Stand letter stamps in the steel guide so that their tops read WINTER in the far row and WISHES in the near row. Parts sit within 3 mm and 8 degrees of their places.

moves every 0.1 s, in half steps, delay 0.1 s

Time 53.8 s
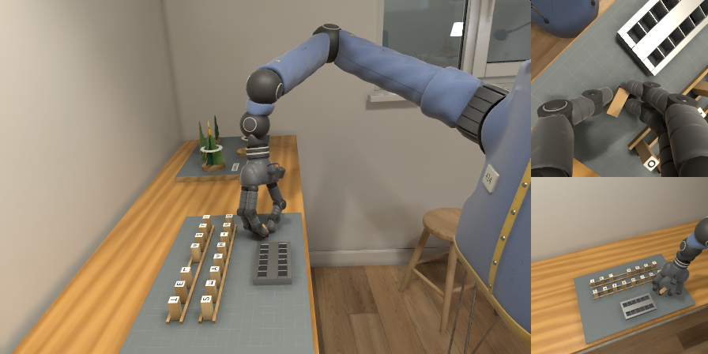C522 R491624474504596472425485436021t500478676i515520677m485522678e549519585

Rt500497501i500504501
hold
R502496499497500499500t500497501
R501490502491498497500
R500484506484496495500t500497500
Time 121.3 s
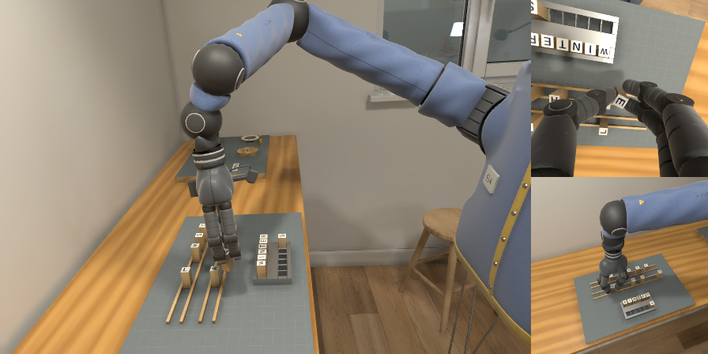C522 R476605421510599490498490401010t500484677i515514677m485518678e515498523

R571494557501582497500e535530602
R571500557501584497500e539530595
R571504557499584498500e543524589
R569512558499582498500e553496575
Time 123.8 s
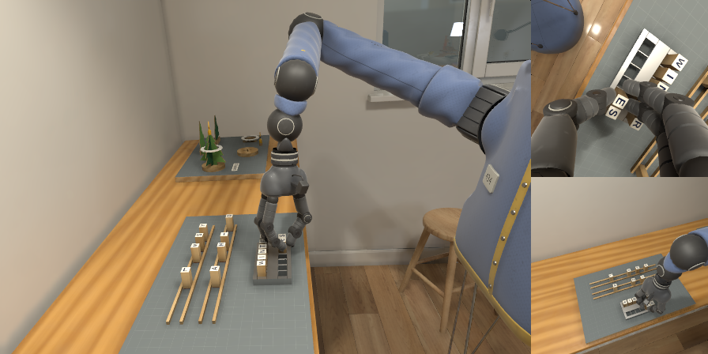C522 R503618447495599485410489457010t500484677i515513677m485518678e531510562

hold
hold
Rt500501499m500498499
R504498499t500499500m500500501
Rt500498500i500502500m500502500
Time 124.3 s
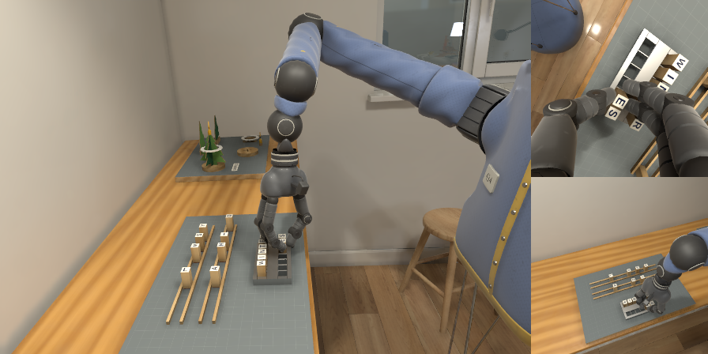C522 R503619447495599485410489457010t500483676i515513677m485518678e531510562

Rt500497500i500503500m500503500
Rt500496500i500504500m500504499
hold
Ri500502500m500503500
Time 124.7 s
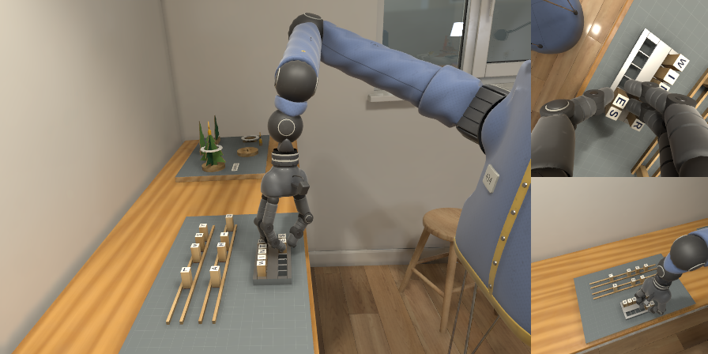C522 R503619447495599485410489457018t500479677i515517677m485521678e531510562

R501498497
R501490497m500503501e506496505
R499476498e511488507
R483468499492500502500t500498500i500503500e521502527
R452468501478500503500i500504501m500499500e535532558
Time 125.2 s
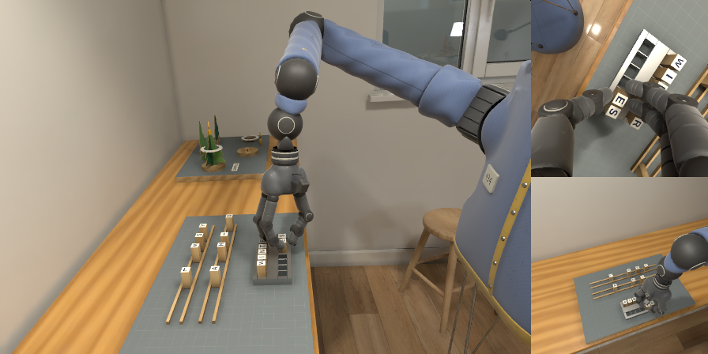C522 R502616447494599484410488457020t500479677i515518677m485523678e533508564

R423476503466502505500e544562580
R401486506456502506500e548584585
R392494505454502506500
R397498506454502506500
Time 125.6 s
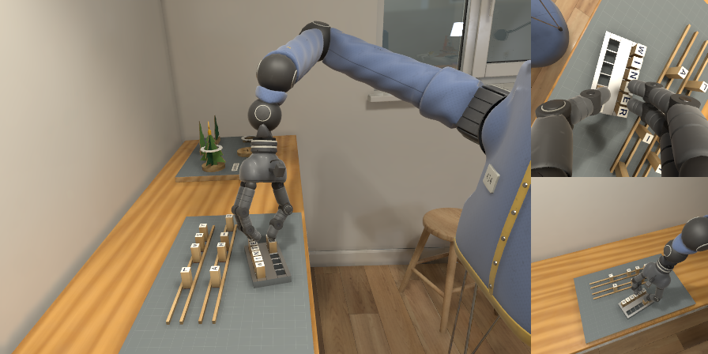C522 R484611447492591459410475463023t500476677i515521678m485522678e541523580

R415498504460502506500
R442500504473502507500e520556531
R468500500485502505500e512530517
R491500497e507518510
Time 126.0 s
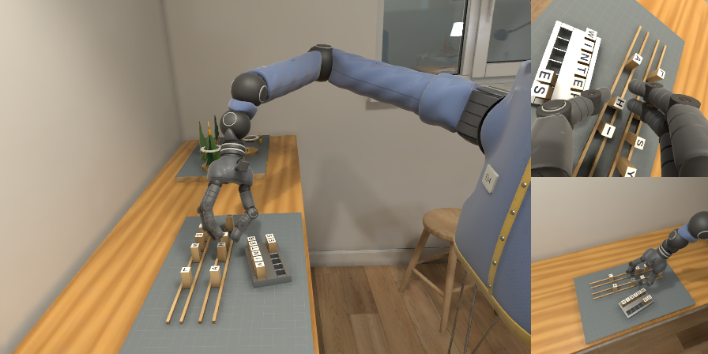C522 R468611447489578439411465471023t500476677i515521678m485522678e544535586

R499502498e507510510
hold
hold
hold
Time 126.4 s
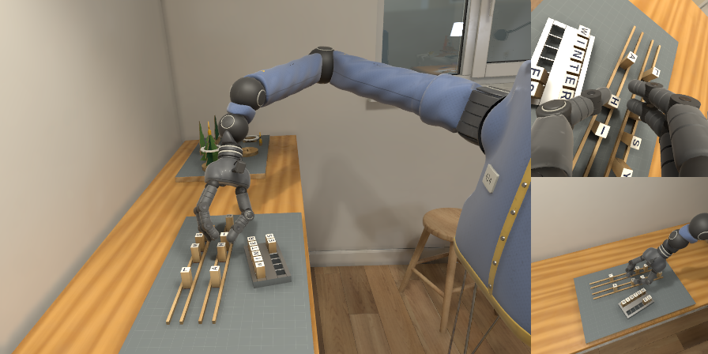C522 R467612447488577437411464473023t500476677i515521678m485522678e545536587

R501508497498500501500
R503520497
R504526499
R502522499t500503500i500498500m500497500
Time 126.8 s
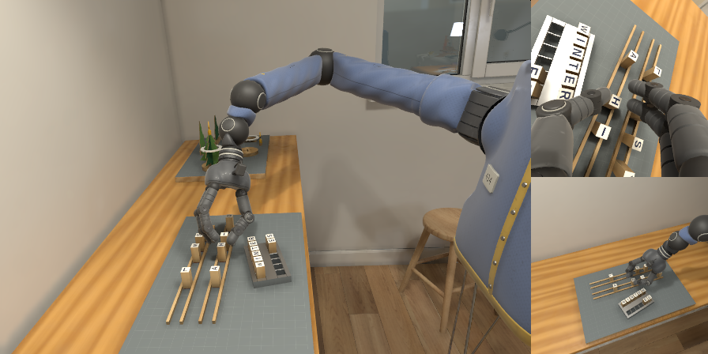C522 R467615447488577437411464473023t500476677i515521678m485522678e545538587

R501516497t500503499m500497499
R501510497t500503500i500498500m500497500
R501504497t500502499m500498499
Rt500499500i500501500m500501500
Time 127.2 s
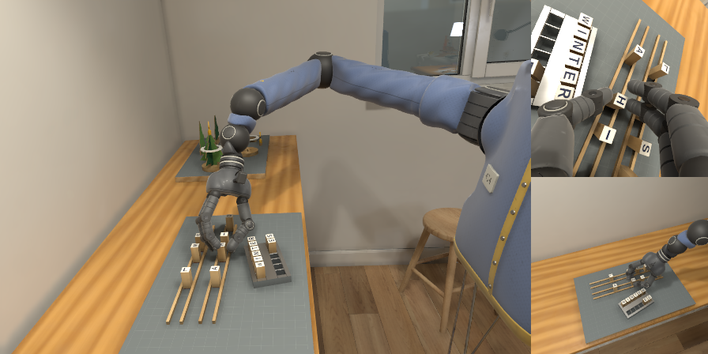C522 R467619447488576437411463473018t500479676i515520678m485519678e544540587

Rt500502499i500498499m500498499
Rt500502500i500497500m500498500
Rt500503501i500496501m500496501
Rt500503501i500497501m500497501
